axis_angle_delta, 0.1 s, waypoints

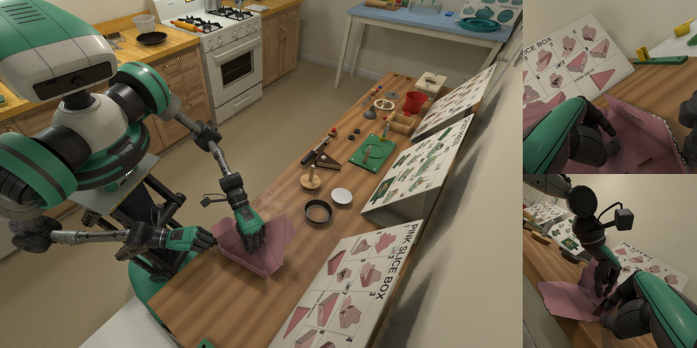R 402 -79 911, 62 25 -74, 71 21 67, 0, tips 15 37 124, 16 57 125, 6 44 75, -10 40 66, -22 39 60. L 518 -50 899, 18 -34 -92, -80 49 -33, 0, tips 15 -37 124, 16 -57 125, 6 -44 74, -10 -40 66, -22 -39 59. Base. Camera 712 -393 1658, -27 64 -72, 93 36 -2

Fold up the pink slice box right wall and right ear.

right position: 1.2 0.7 0.3; rotation: -0.75 -0.09 0.66 0.7; thumb: 0.0 0.0 0.0; index: 0.0 0.0 0.0; middle: 0.0 0.0 0.0; ring: 0.0 0.0 0.0; little: 0.0 0.0 0.0
left position: -0.1 0.0 -1.0; rotation: 0.40 0.92 0.03 0.7; gripper: 1.5; thumb: -0.1 1.6 0.4; index: -0.1 0.0 0.0; middle: 0.0 0.0 0.0; ring: -0.1 0.0 0.0; little: 0.0 0.0 -0.1
base: 0.0 0.0 0.0
